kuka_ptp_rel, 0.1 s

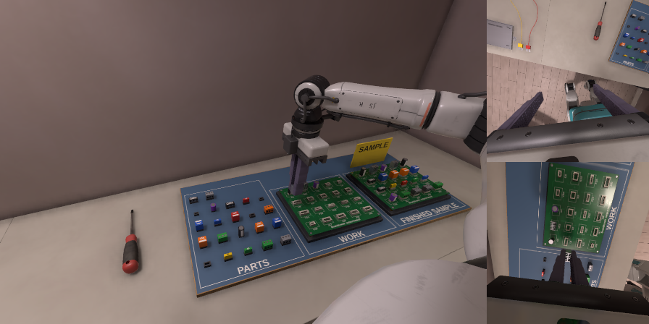R joints 113 84 -114 98 -87 88 -51, 398 -491 105, 0 1 -100, -91 41 0, 13. L joints 150 30 -110 97 141 -98 61, 349 130 397, 0 0 -100, 0 -100 0, 128. Torso joints 355. Base. Head -42 34. Camera 135 -60 522, 61 -56 -57, -68 -74 0

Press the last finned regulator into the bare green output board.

R: PTP_REL {A1 -0.63, A2 0.76, A3 0.55, A4 -3.89, A5 -0.23, A6 0.08, A7 -4.57}
R: GRIP(0.3)
